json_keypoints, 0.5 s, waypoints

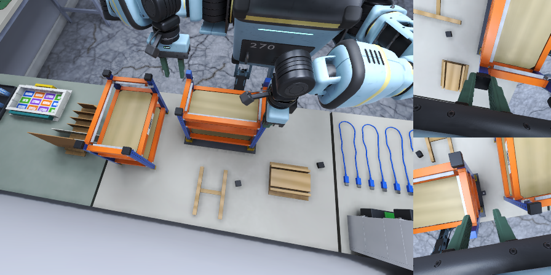R 340 -331 330, 21 0 -98, 7 -100 2, 39. L 445 -16 306, 1 0 -100, -100 -3 -1, 23. Base. Camera 717 -124 834, -33 -11 -94, -19 98 -5
{"right": {"points": [315.5, -330.6, 447.6, 338.1, -301.4, 329.6, 342.4, -360.4, 330.6]}, "left": {"points": [443.9, -15.4, 425.9, 423.3, -16.5, 305.7, 466.3, -15.2, 306.0]}, "base": [0.0, 0.0, 0.000]}

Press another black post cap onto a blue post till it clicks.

{"right": {"points": [315.4, -330.7, 447.6, 338.0, -301.5, 329.6, 342.3, -360.5, 330.7]}, "left": {"points": [444.3, -15.7, 415.1, 434.7, -16.2, 295.1, 454.6, -15.6, 295.2]}, "base": [0.1, -0.1, 0.000]}
